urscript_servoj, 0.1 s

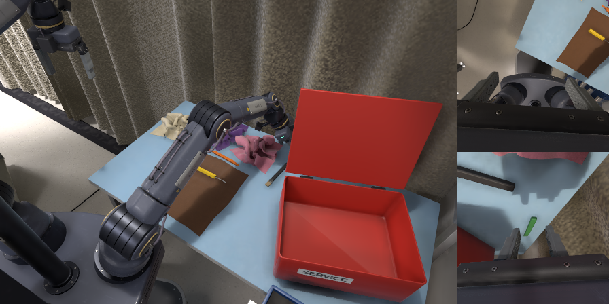R joints 19 53 -18 50 -44 57 -96, 577 -622 88, 0 -61 -79, 100 -3 3, 41. L joints -52 22 -13 57 -12 114 36, 374 48 450, 0 0 -100, 0 -100 0, 110. Torso joints 518. Base. Camera -248 -506 868, 69 13 -72, 18 -98 0
servoj([0.3262, 0.9262, -0.3094, 0.8680, -0.7652, 0.9894, -1.6726]) # right
rq_move(161) # right
servoj([-0.9004, 0.3867, -0.2248, 0.9914, -0.2032, 1.9886, 0.6196]) # left
rq_move(0) # left
set_torso([0.518])
set_base([0.000, 0.000, 0.0000])

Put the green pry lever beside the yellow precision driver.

servoj([0.3865, 0.9588, -0.2965, 0.8097, -0.7583, 0.9590, -1.7299]) # right
set_base([0.000, 0.000, 0.0001])
